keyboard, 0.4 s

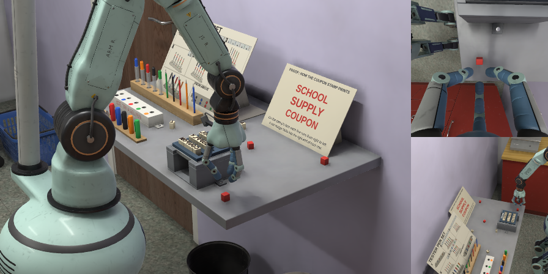R 25 787 1442, -1 100 1, 100 1 9, 26, tips 0 -22 147, 18 11 146, -17 10 146. Base. Camera 868, -2 43 90, 100 4 0

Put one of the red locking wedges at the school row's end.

> f22 s2 middle -1 0 0
